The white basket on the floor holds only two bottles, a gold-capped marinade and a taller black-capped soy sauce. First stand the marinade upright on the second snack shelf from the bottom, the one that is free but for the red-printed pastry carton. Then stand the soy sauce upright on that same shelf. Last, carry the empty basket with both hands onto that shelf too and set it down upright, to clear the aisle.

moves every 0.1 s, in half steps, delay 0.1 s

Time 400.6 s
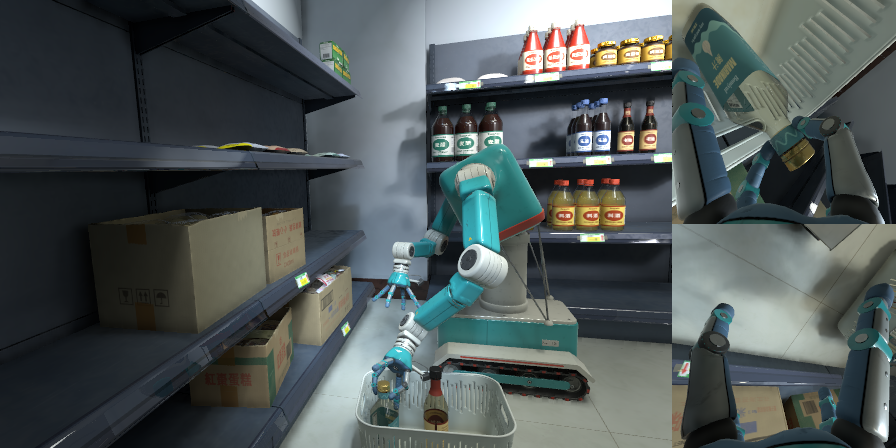C507 R551626608479593469448462424126t500427623i595500610m500572623r405500610e607581682 L527645493450555433580500440028t500521623i596500608m500479624r404500608e591563496

Lt500498499m500504498
Lt500491496i497500502m500512494r503500502
Lt500484492i495500504m500519489r505500504
Lt500483491i495500504m500522487r505500504
Li495500504r505500504
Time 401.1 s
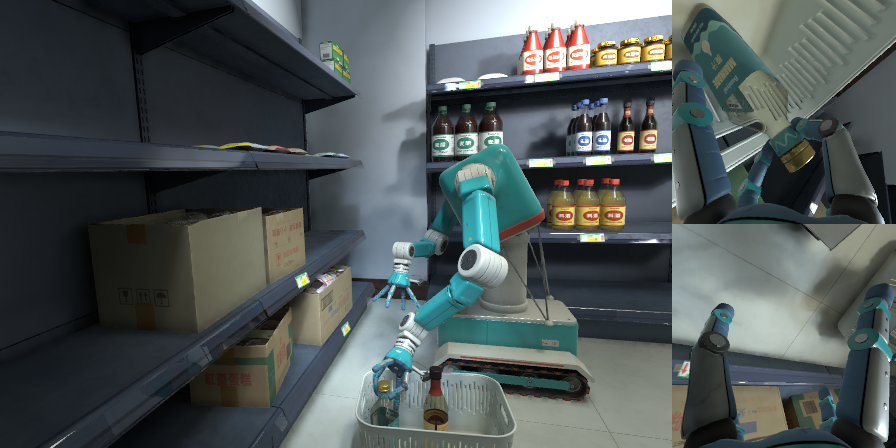C507 R551626608479593469448462424126t500427623i595500610m500572623r405500610e607581682 L527645493450555433580500440023t500519623i594500610m500482623r406500610e591563496

Li495500504r505500504
L500496500i495500504r505500504
L500488500i494500504r506500504
L500462500e495476480
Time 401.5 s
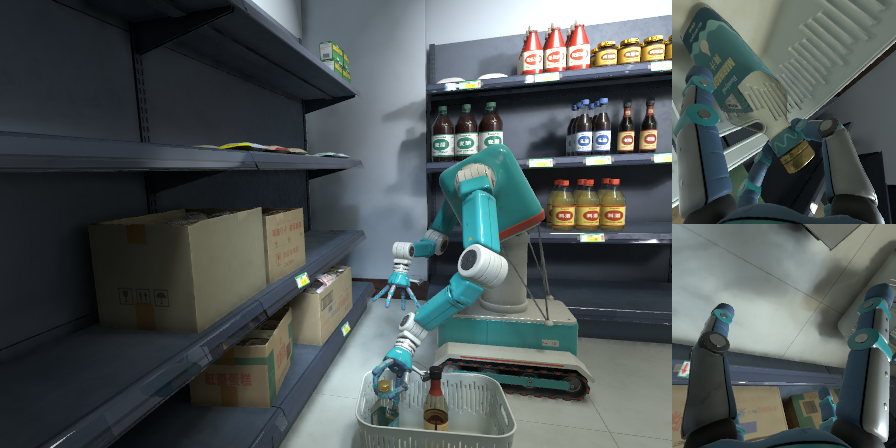C507 R551626608479593469448462424126t500427623i595500610m500572623r405500610e607581682 L527645493450555433580500440022t500518622i588500615m500483623r412500615e591563496

L498434499i494500503r506500503
L499420502i494500503r506500503
L498420506499502502500i494500503r506500503
L498418508
